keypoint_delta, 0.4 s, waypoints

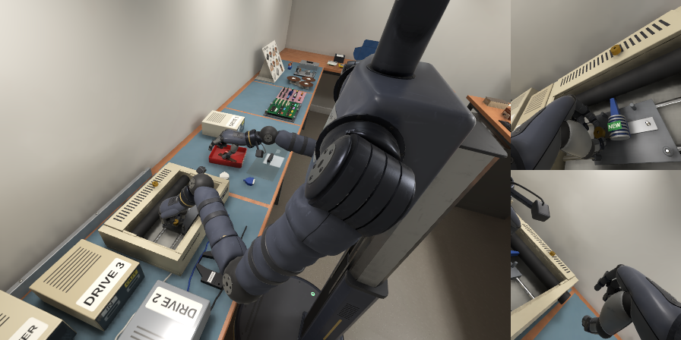R -98 584 804, -56 82 11, -83 -56 -2, 32, tips 15 14 124, 15 79 125, 6 43 74, -10 41 66, -21 39 59. L -217 703 539, 0 100 0, 100 0 0, 9, tips 14 -29 125, 16 -63 126, 6 -44 74, -10 -40 66, -21 -39 60. Base. Camera 764, 6 63 77, 100 -10 0

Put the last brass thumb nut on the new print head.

R500500500503503500496498500t500500500m500500499r500500500l500500500 L499500500491500500510500500t502488497i501510497m500500499r500500498l500500498 B500500500
